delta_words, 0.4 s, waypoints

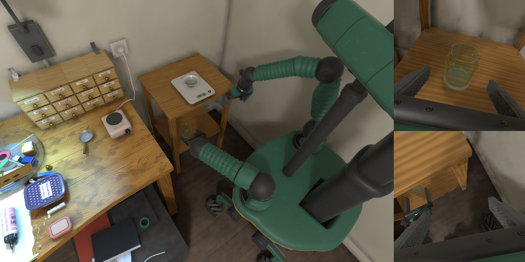R 232 906 843, -9 96 26, 95 0 33, 110. L -25 1254 854, -45 50 74, 85 0 52, 110. Base. Camera 1580, 2 82 58, 100 -2 0

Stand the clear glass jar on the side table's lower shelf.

R right 0 tipaway 0 open 1 L right 33 up 23 near 55 tipaway 0 B500500500
